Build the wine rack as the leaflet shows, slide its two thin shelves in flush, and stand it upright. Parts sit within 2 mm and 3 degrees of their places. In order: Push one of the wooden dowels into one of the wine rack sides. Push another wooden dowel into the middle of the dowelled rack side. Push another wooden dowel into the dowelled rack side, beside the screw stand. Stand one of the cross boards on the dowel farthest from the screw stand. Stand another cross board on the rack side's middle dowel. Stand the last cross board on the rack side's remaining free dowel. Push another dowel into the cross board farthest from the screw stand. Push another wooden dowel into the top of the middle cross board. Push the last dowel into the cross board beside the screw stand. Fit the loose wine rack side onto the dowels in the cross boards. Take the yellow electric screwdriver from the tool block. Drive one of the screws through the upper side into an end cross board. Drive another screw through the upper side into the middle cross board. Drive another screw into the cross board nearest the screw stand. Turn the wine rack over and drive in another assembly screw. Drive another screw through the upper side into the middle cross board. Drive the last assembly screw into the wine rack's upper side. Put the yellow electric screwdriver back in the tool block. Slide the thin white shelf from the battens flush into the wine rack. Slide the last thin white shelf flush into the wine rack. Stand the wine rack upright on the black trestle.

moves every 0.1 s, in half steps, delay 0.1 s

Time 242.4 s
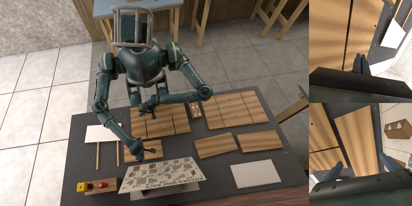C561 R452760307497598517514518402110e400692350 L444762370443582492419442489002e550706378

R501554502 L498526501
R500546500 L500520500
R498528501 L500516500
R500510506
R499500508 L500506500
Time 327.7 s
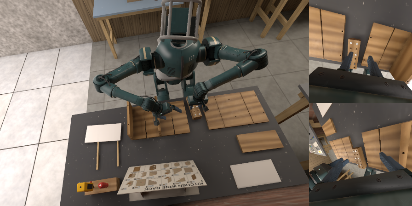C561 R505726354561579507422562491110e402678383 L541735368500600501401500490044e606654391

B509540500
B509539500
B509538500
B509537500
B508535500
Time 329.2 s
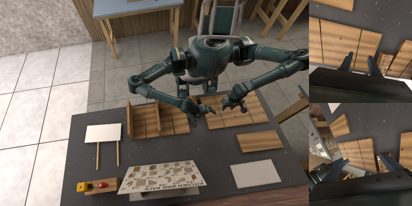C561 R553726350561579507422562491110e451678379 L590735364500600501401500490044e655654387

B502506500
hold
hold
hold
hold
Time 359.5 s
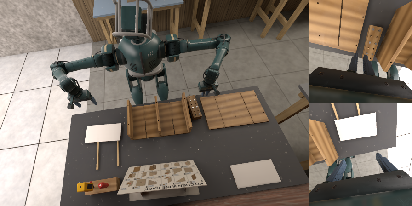C561 R370708366500600501401500486089e323682418 L556734391500600500401500486016e585685460

B498482500
B498486500
B498491500
B499495500
hold
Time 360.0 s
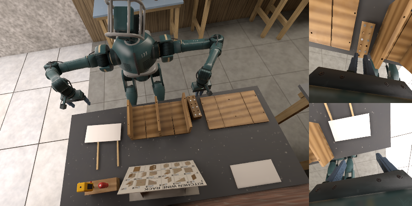C561 R361708366500600501401500486089e314682418 L547734391500600500401500486016e576685460

hold
hold
hold
L500508500
L501546502
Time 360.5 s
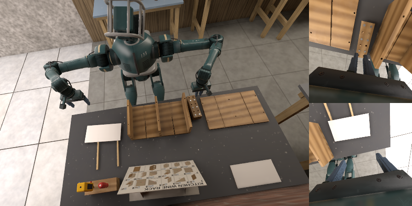C561 R361708366500600501401500486089e314682418 L547734391500600500401500486016e576685460

L503588503
L504612505
L504608505
L503568503
L500524500
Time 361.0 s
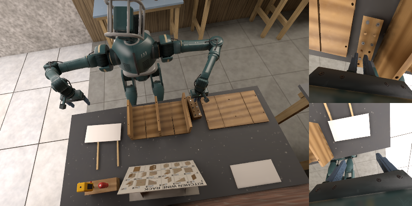C561 R361708366500600501401500486089e314682418 L547757392500600501401500486016e576689460

hold
hold
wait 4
L500498500
hold
hold
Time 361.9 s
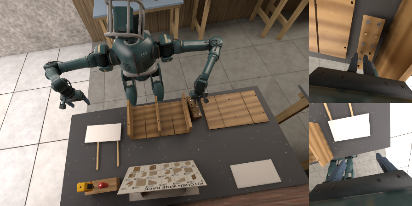C561 R361708366500600501401500486089e314682418 L547757392500600500401500486016e576689460

hold
L500516500
L499530498
L497532500
L499522498
L500516500e502510499
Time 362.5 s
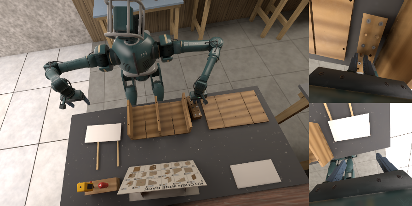C561 R361708366500600501401500486089e314682418 L547762392500600500401500486016e576689459

L500512500e503512500
hold
hold
hold
hold
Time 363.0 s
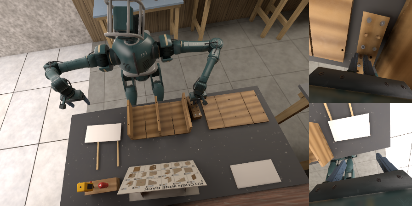C561 R361708366500600501401500486089e314682418 L547764392500600500401500486016e576691458

L500502500500500500484
hold
hold
hold
hold
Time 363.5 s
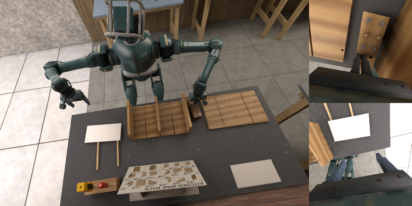C561 R361708366500600501401500486089e314682418 L547764392500600500401500486006e576691458

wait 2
L502492499
L500476500
L500452500
L494432500
L477416499
L458410497
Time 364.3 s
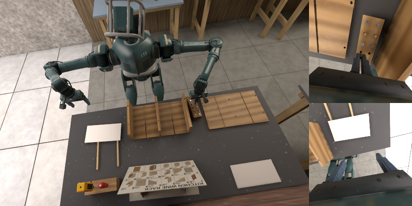C561 R361708366500600501401500486089e314682418 L546755392500600500401500486006e576690460

L448406495
L444408496
L437414494e491454460
L427424495e485448449
L413442491
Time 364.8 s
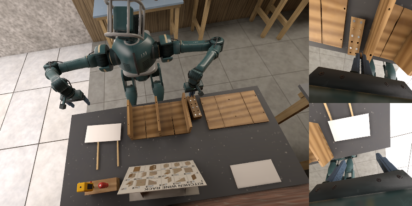C561 R361708366500600501401500486089e314682418 L533732391500600500401500486006e575683453

L401464491
L396484490
L393498490
L392506489e449456417
L392508489
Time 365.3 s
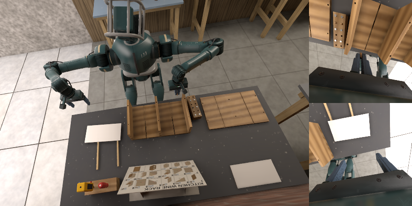C561 R361708366500600501401500486089e314682418 L508723388500600500401501485006e567671434

L392508489
L393508490
L393506490
L392506489
L392506489e408478437
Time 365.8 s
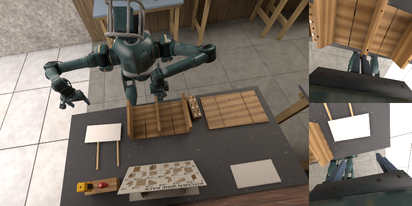C561 R361708366500600501401500486089e314682418 L480725386500600500401500486006e549662413

L391508491
L391506491
L392506489
L392506489
L393508490
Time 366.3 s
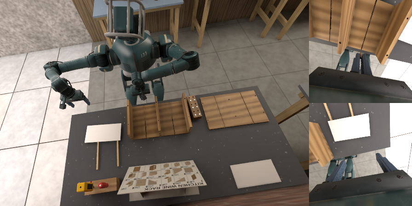C561 R361708366500600501401500486089e314682418 L452727383500600500401500485006e524658398

L394512492
L401518491
L432532493
L468544496
L492532497
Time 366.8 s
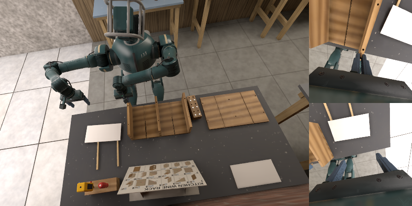C561 R361708366500600501401500486089e314682418 L427731381500600500401500486006e499662392

L499512498
hold
hold
hold
L500508497
L500516497
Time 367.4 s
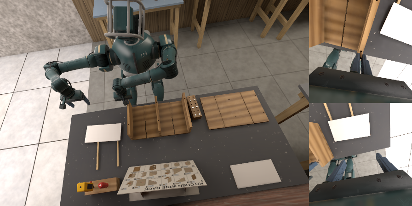C561 R361708366500600501401500486089e314682418 L426735380500600500401500486006e498663391

L500516497
L499510498
L500508500
L500508500
L500508500
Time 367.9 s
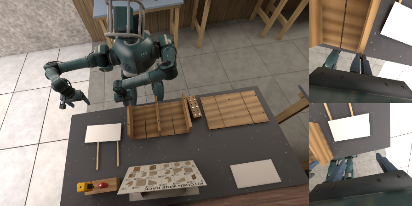C561 R361708366500600501401500486089e314682418 L425739380500600500401500486006e498665390

L500508500
hold
hold
hold
L500514497
L500524497
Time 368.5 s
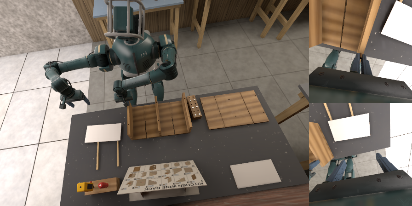C561 R361708366500600501401500486089e314682418 L425739380500600500401500486006e497666390

L500532497
L500536497
L500532497
hold
hold
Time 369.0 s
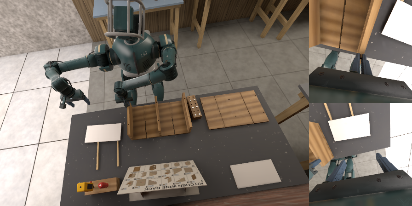C561 R361708367500600500401500486089e314682418 L425742380500600499401499486006e497667390

L500512497
L500502497502500499510
L500500497502500499509
L500498500
hold
L500494500
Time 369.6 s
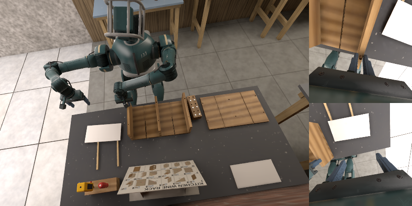C561 R361708366500600501401500486089e314682418 L425742380500600500401500486015e497667390

L502478496
L500464494
L502472496
L502490499
hold
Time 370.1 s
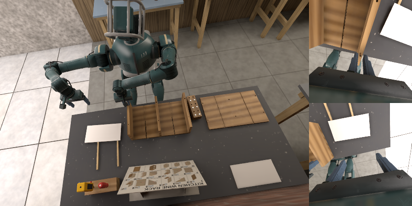C561 R361708366500600501401500486089e314682418 L426737379500600500401500486015e498665390

L499500498500500500485
hold
hold
hold
hold
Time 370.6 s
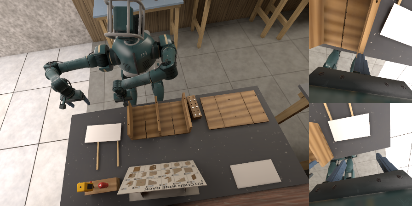C561 R361708366500600501401500486089e314682418 L426737379500600500401500486000e498665391

L500504500
L500508500
L500512500
L500514500
L500520500
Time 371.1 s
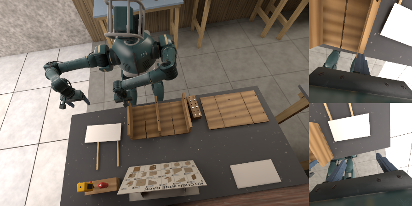C561 R361708366500600501401500486089e314682418 L426738379500600500401500486000e497665390

L500530500
L500544500
L500552500
L501548502
hold
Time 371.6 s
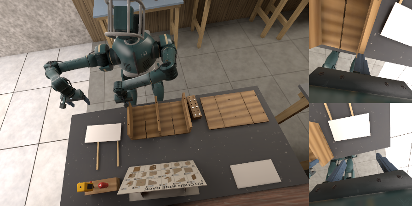C561 R361708367500600500401500486089e314682418 L426740379500600499401500486000e497666390

hold
L501524502502500499510
L501504502502500499517
L508470501
L525436502
L561438500e561462518
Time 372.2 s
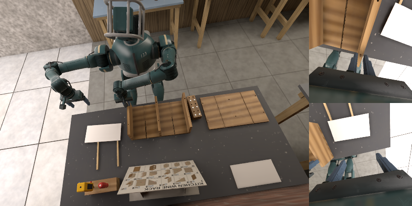C561 R361708366500600501401500486089e314682418 L427736379500600500401500486017e498666390

L592470496e589472520
L609490494e604488521
L611494496
L612494497
L612494497
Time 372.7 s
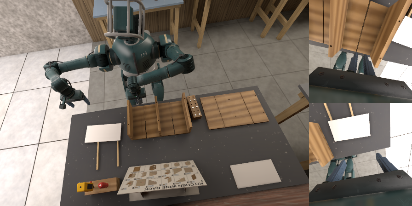C561 R361708366500600501401500486089e314682418 L451729378500600500401500486017e520660396

L611494496
L611494496
L611494496
L612494497e584514565
L612494497e575516567
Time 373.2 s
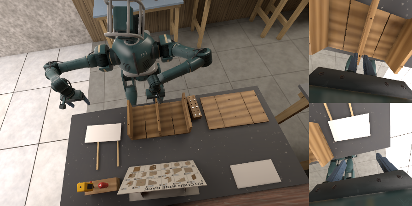C561 R361708366500600501401500486089e314682418 L480728378500600500401500486017e545663408

L611494496e569520570
L611494496500500500500e561522569
L611494496
L611494496
L611498496
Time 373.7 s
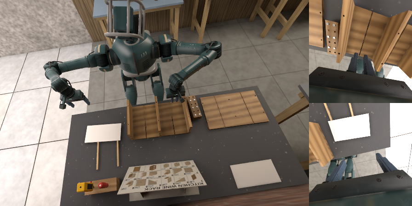C561 R361708366500600501401500486089e314682418 L506726377499600500401499486017e563669426

L606514497
L601536497
L585564497
L567584497
L553596496e510530518
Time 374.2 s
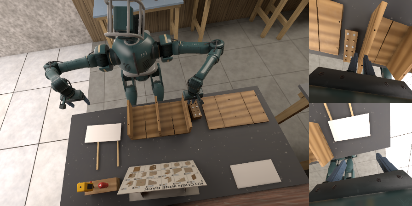C561 R361708366500600501401500486089e314682418 L534735376500600500401500486017e572678440

L543598497e506524510
L526586499
L513566499
L503536500
L500512500
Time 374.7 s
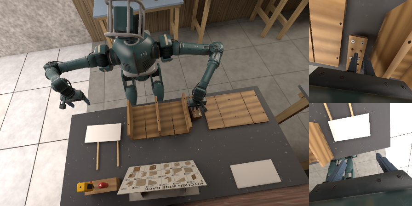C561 R361708366500600501401500486089e314682418 L542757376500600501401500486017e573685442

hold
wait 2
L500508500
L499518498
L500530497
L500532497
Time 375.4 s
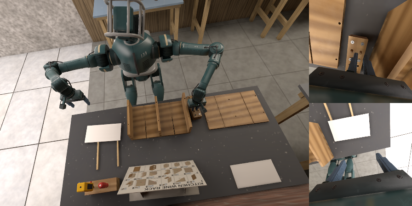C561 R361708366500600501401500486089e314682418 L542759376500600500401500486017e573686442

L500526500
L500516500
L500510500
L500508500
hold
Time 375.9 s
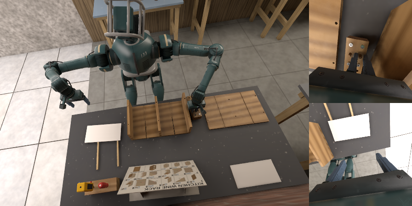C561 R361708366500600501401500486089e314682418 L542764376500600500401500486017e573687441

L501508502
hold
hold
L501508502500500497483
hold
hold
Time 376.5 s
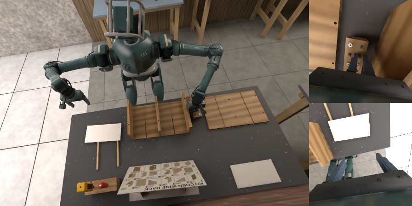C561 R361708366500600501401500486089e314682418 L542764376499600499401499486016e573687441

hold
hold
hold
hold
hold
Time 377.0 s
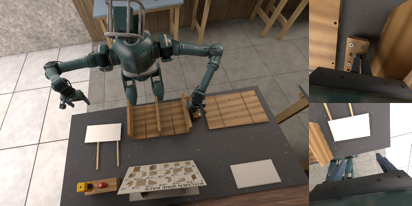C561 R361708366500600501401500486089e314682418 L542764376498600500401498486006e573687441

hold
hold
L503496503
L503484503
L501458502
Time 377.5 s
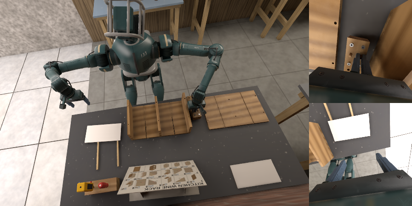C561 R361708366500600501401500486089e314682418 L542764376499600500401499486006e573687441

L498436501
L489418502e499474508
L477408504
L470400505
L466402506503500500500
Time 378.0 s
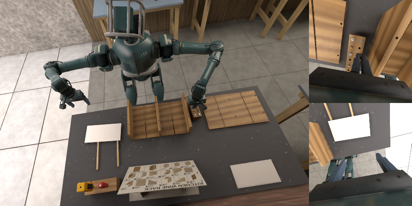C561 R361708366500600501401500486089e314682418 L540747376500600499401500486006e573683443

L456410507
L440420507
L423444509e482462470
L409468511e477462462
L403492513e473470454
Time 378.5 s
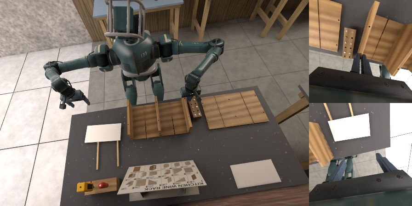C561 R361708366500600501401500486089e314682418 L526725378500600500401500486006e570674438

L398504515e469474450
L396512514e464474444
L397512513e456472440
L397512513
L400514513
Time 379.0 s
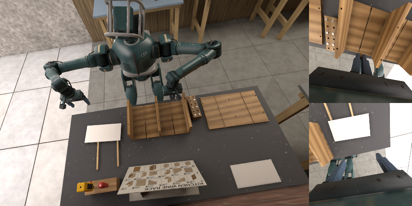C561 R361708366500600501401500486089e314682418 L500725381500600500401500486006e561667424

L400518513
L407524512
L437536507
L470544502
L491532502
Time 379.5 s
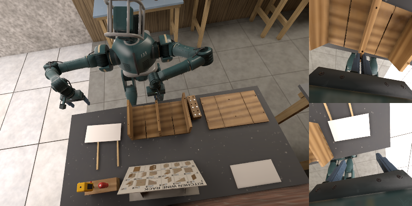C561 R361708366500600501401500486089e314682418 L477731384500600501401500486006e546663409

L498512501
hold
L502500499
hold
hold
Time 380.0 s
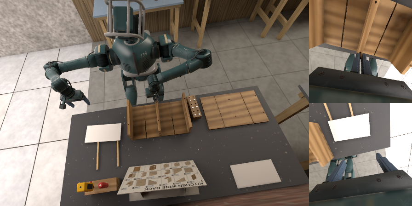C561 R361708366500600501401500486089e314682418 L475735385499600500401500486006e545665407

hold
L501506502
L501512504
L501514504
L501510502
L500508500
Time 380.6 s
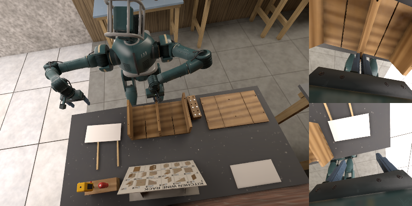C561 R361708366500600501401500486089e314682418 L476737385500600501401500486006e546666407

L500508500
L500508500
L500506500
L500506500499500498500
hold
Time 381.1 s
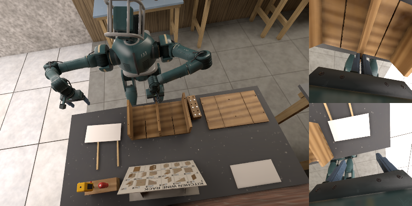C561 R361708366500600501401500486089e314682418 L475739385499600500401499486006e546667407

hold
hold
L502512499
L502524499
L502532499e496508493
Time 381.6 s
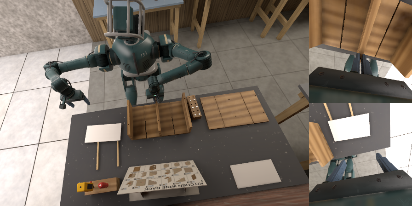C561 R361708366500600501401500486089e314682418 L475740385500600500401500486006e545667406

L502534499
L503530500
hold
hold
L503524500
hold
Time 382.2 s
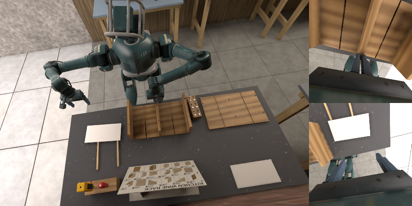C561 R361708367500600501401500486089e314682418 L475742385500600499401500486006e545667406

hold
L503512500
L503500500503500500510
L502498499503500500509
hold
L498498501
L500496500
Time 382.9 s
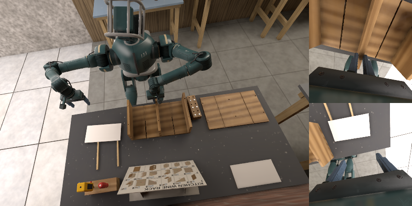C561 R361708366500600501401500486089e314682418 L476742385500600500401500486015e545667406

L500480500
L500464497
L500470497
hold
hold
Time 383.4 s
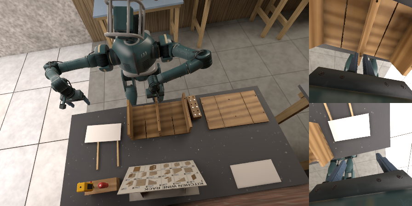C561 R361708366500600501401500486089e314682418 L476736385500600500401500486015e545665407

L500500500500500500485
hold
hold
hold
L500502500
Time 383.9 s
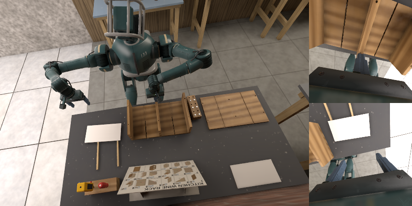C561 R361708366500600501401500486089e314682418 L476736385500600500401500486000e545665407

L500506500
L500510500
L500510500
L500512500
L500520500
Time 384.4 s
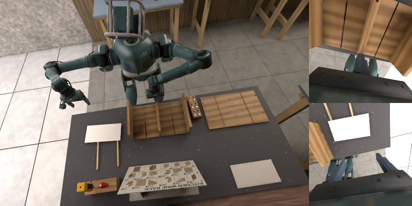C561 R361708366500600501401500486089e314682418 L476738385500600500401500486000e545666407

L500526500
L500540500
L500550500
hold
L503540500
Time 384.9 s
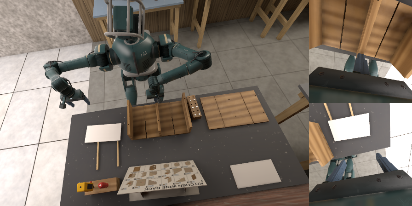C561 R361708367500600500401500486089e314682418 L476740385500600499401499486000e545667406

hold
hold
L502522499502500499510
L503502500502500499517
L508468501e505480514
